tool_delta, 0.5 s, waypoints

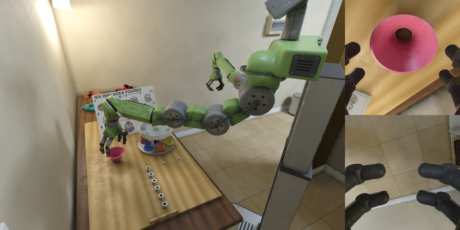R 331 526 1431, 0 100 0, -99 0 -13, 34, tips 19 -25 130, 18 25 130, -18 24 130, -18 -25 130. L -318 611 815, -13 99 8, -49 0 -87, 102, tips 18 59 146, 18 -59 147, -18 -59 147, -18 59 147. Base. Camera 719, -1 46 89, 100 1 0

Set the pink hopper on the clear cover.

R501500499500500500501t500499500i500501500m500500500r500500500 L510502557500500500501t500500500i500500500m500500500r500501500 B500500500
